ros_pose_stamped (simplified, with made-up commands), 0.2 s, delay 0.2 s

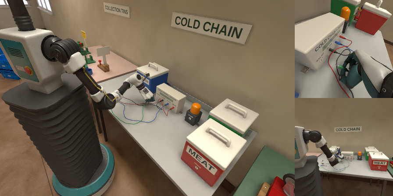R 383 -510 54, 33 -10 -94, -47 -88 -7, 1, tips 18 34 107, 19 55 109, 6 45 63, -10 43 56, -22 42 51. Base. Camera -515 -777 771, 76 25 -60, 34 -94 4
pose: {position: {x: 0.3826, y: -0.5102, z: 0.0539}, orientation: {x: 0.954, y: -0.244, z: 0.175, w: 0.008}}
gripper: {position: 0.0013}
thumb: {thumb_x: 0.0184, thumb_y: 0.0336, thumb_z: 0.1065}
index: {index_x: 0.0187, index_y: 0.0548, index_z: 0.1087}
middle: {middle_x: 0.0063, middle_y: 0.0449, middle_z: 0.0628}
ring: {ring_x: -0.0100, ring_y: 0.0433, ring_z: 0.0556}
little: {little_x: -0.0219, little_y: 0.0422, little_z: 0.0509}
base: {forward: 0.0000, left: 0.0000, turn_left: 0.000}

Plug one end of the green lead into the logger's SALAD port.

pose: {position: {x: 0.4038, y: -0.5157, z: 0.0401}, orientation: {x: 0.956, y: -0.230, z: 0.181, w: -0.002}}
gripper: {position: 0.0000}
thumb: {thumb_x: 0.0181, thumb_y: 0.0397, thumb_z: 0.1025}
index: {index_x: 0.0206, index_y: 0.0438, index_z: 0.1017}
middle: {middle_x: 0.0063, middle_y: 0.0447, middle_z: 0.0633}
ring: {ring_x: -0.0101, ring_y: 0.0436, ring_z: 0.0554}
little: {little_x: -0.0215, little_y: 0.0422, little_z: 0.0509}
base: {forward: 0.0001, left: 0.0000, turn_left: 0.000}
